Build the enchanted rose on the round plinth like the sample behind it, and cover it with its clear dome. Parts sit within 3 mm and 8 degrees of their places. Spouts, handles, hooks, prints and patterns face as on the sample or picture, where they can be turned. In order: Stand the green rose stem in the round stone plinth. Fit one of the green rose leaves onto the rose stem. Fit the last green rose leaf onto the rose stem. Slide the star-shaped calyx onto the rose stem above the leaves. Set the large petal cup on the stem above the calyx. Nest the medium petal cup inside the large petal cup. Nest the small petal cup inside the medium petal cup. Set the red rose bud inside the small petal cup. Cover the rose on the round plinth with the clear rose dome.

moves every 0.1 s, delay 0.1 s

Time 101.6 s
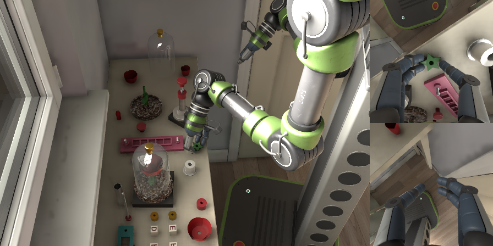C548 R552741553462590523553500585022t500480645i512519647m488519647e595680470 L506759462502600502442503418029t500525646i512478647m488480648e563690405

Lt500490497i500505498m500506497
L501499499i500506498
L501494500i500507498
L499487500500501500500
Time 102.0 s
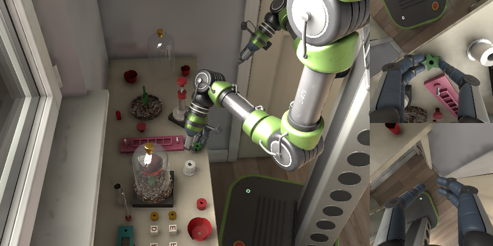C548 R552741553462590523553500585022t500480645i512519647m488519647e595680470 L506759462502600502442503418027t500523645i512477647m488480646e563690405

L493475503500504500500
L484466507500508500500
L471461514500513501500
L460462520500516500500
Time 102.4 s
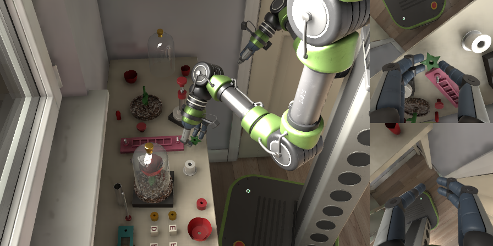C548 R552741553462590523553500585022t500480645i512519647m488519647e595680470 L503750463502600502438503422027t500523645i512477647m488480646e563690405

L452466527500519500500
L449470531500520500500
L450474535500520501500
L452476539500519501500
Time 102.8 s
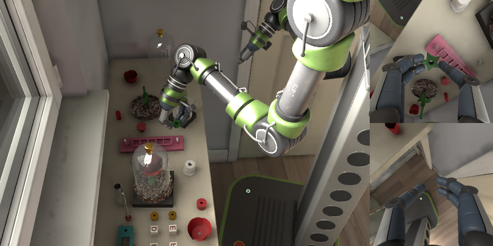C548 R552741553462590523553500585022t500480645i512519647m488519647e595680470 L487739473503600502422503437027t500523645i512477647m488480646e555690415

L456478544500519501500
L461478549501518500500
L469479555501516500500
L477480558501514501500
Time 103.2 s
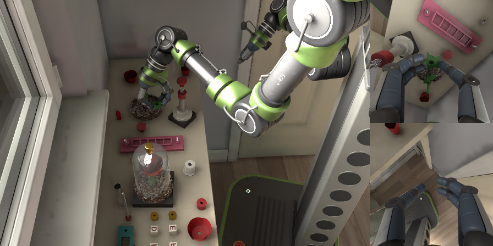C548 R552741553462590523553500585022t500480645i512519647m488519647e595680470 L472732488503600501411503455027t500523645i512477647m488480646e543686428

L487482557500512501500
L494485552500509501500
L500490540501506500500
L502495527501503500500
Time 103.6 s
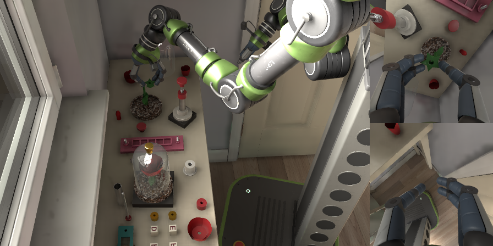C548 R552741553462590523553500585022t500480645i512519647m488519647e595680470 L467726507503600500405503468027t500523645i512477647m488480646e535679442

L502498514501502500500
hold
hold
hold
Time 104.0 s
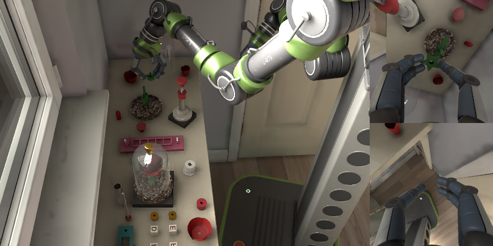C548 R552741553462590523553500585022t500480645i512519647m488519647e595680470 L467726513503600501405503470027t500523645i512477647m488480646e533676447

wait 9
L498500497500502500500
L494502494499505500500
L488504491499509500500
L484506489499511500500i500508497m500505499
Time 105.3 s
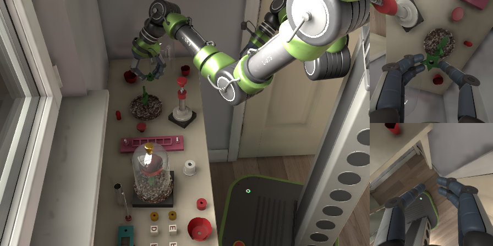C548 R552741553462590523553500585022t500480645i512519647m488519647e595680470 L467726512503600501404503472027t500523645i512477647m488480646e533677447

L486508491499510500500
L491509493
L497509497
L500508499
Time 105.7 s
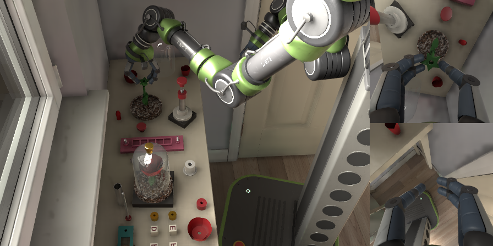C548 R552741553462590523553500585022t500480645i512519647m488519647e595680470 L462729509503600499402503483027t500523645i512478646m488480646e531677445

L501508499
L501509499
L501515499
L501521500
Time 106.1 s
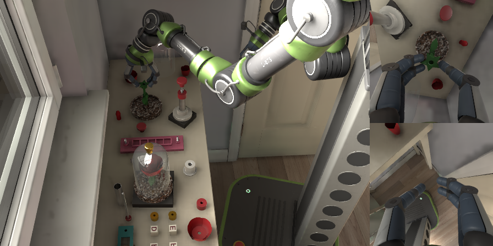C548 R552741553462590523553500585022t500480645i512519647m488519647e595680470 L462732509503600499401503483027t500523645i512478646m488480647e531677445

L501521500
L500516500
L500510499
L501506499
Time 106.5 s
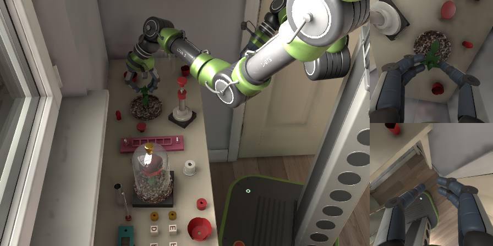C548 R552741553462590523553500585022t500480645i512519647m488519647e595680470 L462739509503600499401503483027t500523645i512478646m488480647e531677445

L501503499
hold
L501500499500501500500
hold
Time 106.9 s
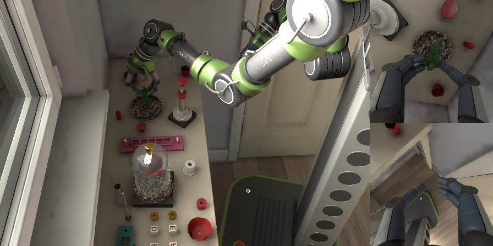C548 R552741553462590523553500585022t500480645i512519647m488519647e595680470 L462740509503600499401503483027t500523645i512478646m488480647e531677445

hold
hold
Lt500496499i500504499m500502499
Lt500499500i500501500m500501500
Lt500502500i500499500m500498500
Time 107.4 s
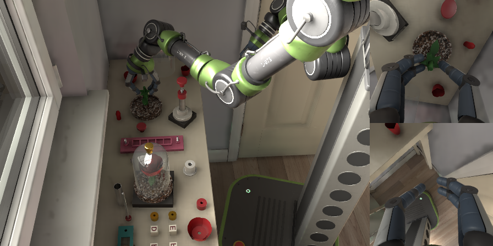C548 R552741553462590523553500585022t500480645i512519647m488519647e595680470 L462740509503600499401503484027t500523645i512477646m488480647e531677445

Lt500503500i500497500m500497500
Lt500504500i500496500m500496500
Lt500506500i500493500m500491500
Li500496500
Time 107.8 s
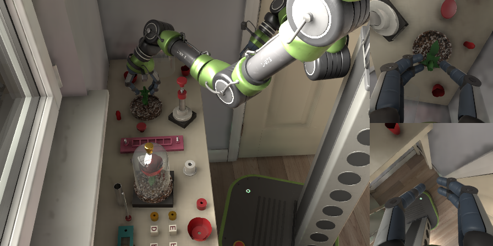C548 R552741553462590523553500585022t500480645i512519647m488519647e595680470 L462740509503600499401503484033t500526645i512475646m488477647e531677445

hold
Li500499500m500498500
hold
L500496500
L500490500
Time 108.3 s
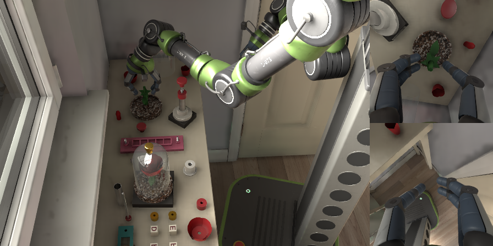C548 R552741553462590523553500585022t500480645i512519647m488519647e595680470 L462740509503600499401503484044t500531645i512470646m488470647e531677445

L501479497500499500500t500508500i500491500m500492500
L504467491500498500500t500517500i500483500m500483500
L509460479500496500500
L515458465500495500500
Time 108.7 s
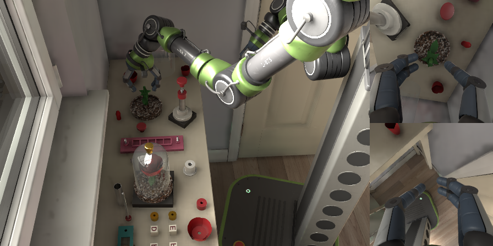C548 R552741553462590523553500585022t500480645i512519647m488519647e595680470 L462735508503600499401503483058t500538646i512463647m488463647e532677444

L521461452499493500500
L525465445499491500500
L528470441498490499500
L530474440498489499500
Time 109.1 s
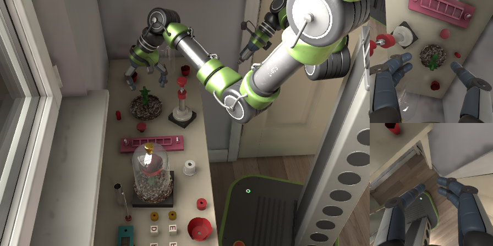C548 R552741553462590523553500585022t500480645i512519647m488519647e595680470 L467721495502600499403502476077t500548645i512454646m488454647e538683435

L531478439498489499500
L532482438497488499500
L532486437497488499500
L532489437496487498500
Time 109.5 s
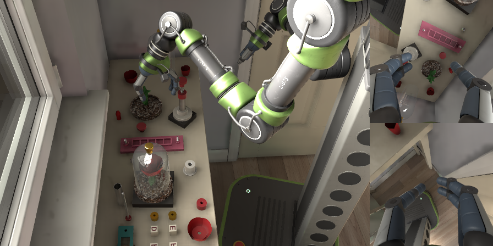C548 R552741553462590523553500585022t500480645i512519647m488519647e595680470 L477713474503600498407502464077t500548645i512453646m488453647e547688423

L532493437496487498500
L531496436495487498500
L530500435495487498500
L528504435495486497500
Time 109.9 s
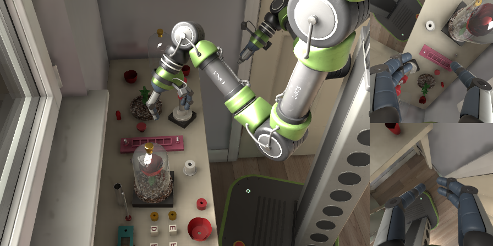C548 R552741553462590523553500585022t500480645i512519647m488519647e595680470 L488710453505600495413502450077t500548645i512453646m488453647e557690411

L526509435494486497500
L524513435494487496500
L521518435494488496500
L518521436494488496500
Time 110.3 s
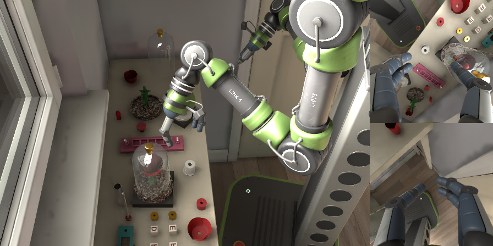C548 R552741553462590523553500585022t500480645i512519647m488519647e595680470 L496713431510599491422502437077t500548645i512453646m488453647e570690401

L514526437494489496500
L511531439494489496500
L508537441495490496500
L506542445495491496500
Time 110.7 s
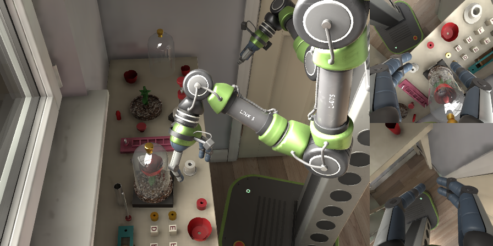C548 R552741553462590523553500585022t500480645i512519647m488519647e595680470 L502721409517598486432501427077t500548645i512453646m488453647e582688399

L504546451495492496500
L503548460495493497500
L502543470496495498500
L502534481497497498500
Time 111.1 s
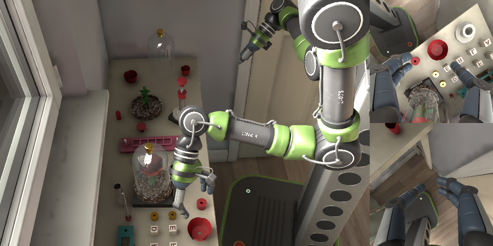C548 R552741553462590523553500585022t500480645i512519647m488519647e595680470 L503736392523596484440501420077t500548645i512453646m488453647e586687404

L501521490498498499500
L500511496
hold
hold
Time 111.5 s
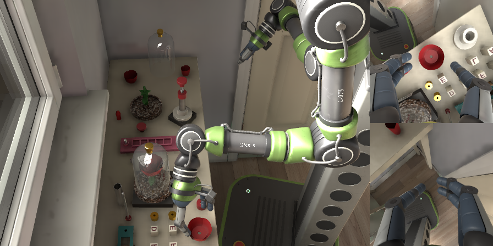C548 R552741553462590523553500585022t500480645i512519647m488519647e595680470 L504745387526595482443500418077t500548645i512453646m488453647e586687405

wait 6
L501499501
hold
hold
L500500501
hold
hold
hold
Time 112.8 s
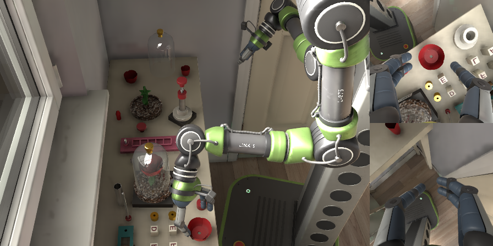C548 R552741553462590523553500585022t500480645i512519647m488519647e595680470 L504745387525595482443500418077t500548645i512453646m488453647e586687405

L501504499
L502509498
L503516498
L503520498
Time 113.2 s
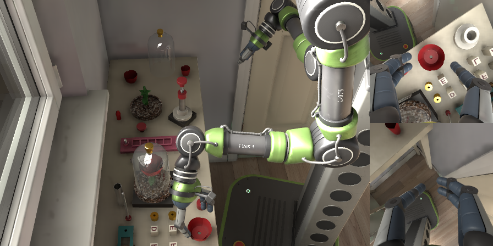C548 R552741553462590523553500585022t500480645i512519647m488519647e595680470 L504747387525595482443500418077t500548645i512453646m488453647e586687405

L503521498
L503520498
L503517498
L502514498
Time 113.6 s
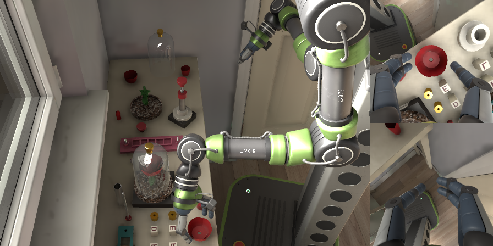C548 R552741553462590523553500585022t500480645i512519647m488519647e595680470 L505754386525595482443500418077t500548645i512453646m488453647e586687405

L502509499
hold
hold
Lt500496500i500505500m500504500
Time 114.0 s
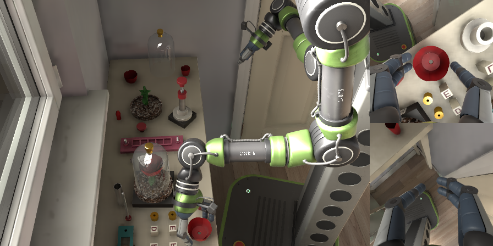C548 R552741553462590523553500585022t500480645i512519647m488519647e595680470 L505757385525595482443500418077t500548645i512453646m488453647e586687406

Lt500495500m500505500
Lt500495500i500505500
Lt500495500i500505500m500505500
Lt500495500i500505500m500505500
Lt500495500i500505500m500505500
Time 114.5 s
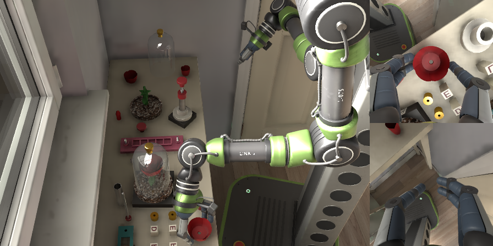C548 R552741553462590523553500585022t500480645i512519647m488519647e595680470 L505757385525595482443500418067t500542645i512459646m488458647e586687406

Lt500495500i500505500m500505500
Lt500495500i500505500m500505500
Lt500501500i500499500m500505500
Lt500501500m500505500
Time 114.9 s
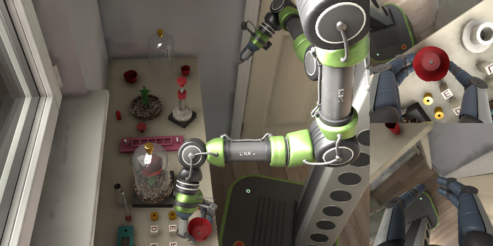C548 R552741553462590523553500585022t500480645i512519647m488519647e595680470 L505757385525595482443500418058t500538646i512462647m488464647e586687406

Lt500496500i500503500m500502500
Lt500491499i500506499m500503499
L500499500t500488498i500508499m500505499
L500494501t500490498m500506499
L500487502m500507499
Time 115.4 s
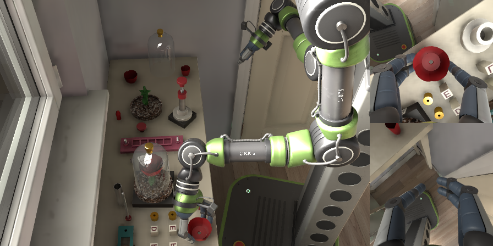C548 R552741553462590523553500585022t500480645i512519647m488519647e595680470 L505757385525595482443500418056t500537645i512463646m488465647e586687406

L502477510500502500500i500508499m500508499
L503468520500504500500
L503462534500506500500
L502461545501508500500
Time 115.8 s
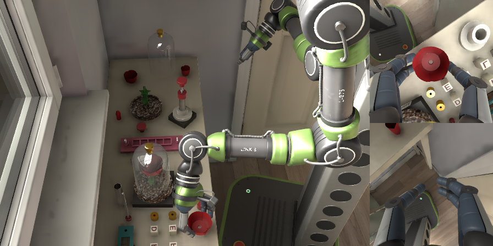C548 R552741553462590523553500585022t500480645i512519647m488519647e595680470 L505751388525595481441499419055t500536645i512463646m488465647e587687404

L499463552501510500500
L497465556501511500500
L494467558500513499500
L492469559500514499500
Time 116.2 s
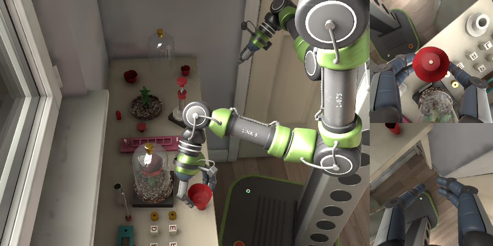C548 R552741553462590523553500585022t500480645i512519647m488519647e595680470 L505738404522595479433499426055t500536645i512463646m488465647e585687398

L490470560500516499500
L489471560501517500500
L487472561501518500500
L486473560501519500500
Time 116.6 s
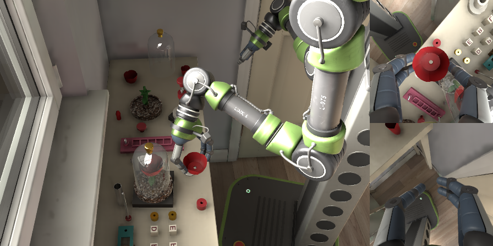C548 R552741553462590523553500585022t500480645i512519647m488519647e595680470 L502728424518595475420499439055t500536645i512463646m488465647e574689398

L485474560501520499500
L484475560501521499500
L483476560501521500500
L483477560500522500500
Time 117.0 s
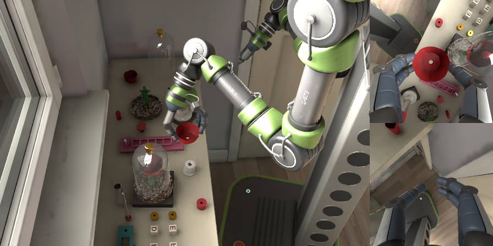C548 R552741553462590523553500585022t500480645i512519647m488519647e595680470 L497719444513595471409500459055t500536645i512463646m488465647e562690407

L483478559500522500500
L482480559500523500500
L482482560501523500500
L481484561501523500500
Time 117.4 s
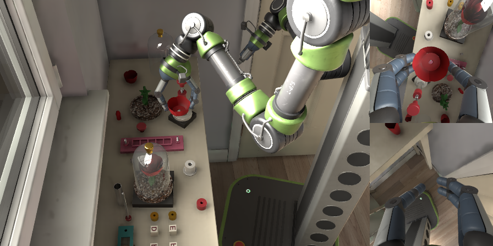C548 R552741553462590523553500585022t500480645i512519647m488519647e595680470 L491712465505595469401500484055t500536645i512463646m488465647e553689420

L481488561501522500500
L481491561501522500500
L483498562501521500500
L484505561501520500500
